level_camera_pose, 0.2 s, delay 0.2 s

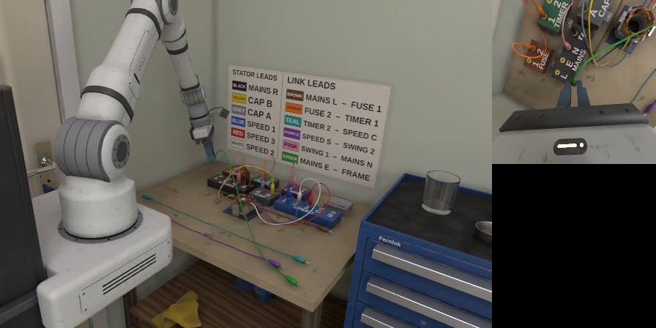R -102 477 1281, 26 96 7, -7 9 -99, 11. Base. Camera 602, 1 36 93, 100 -3 0
R475619570526596507493509401011 B500500500

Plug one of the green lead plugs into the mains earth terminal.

R485626578551586504505502400000
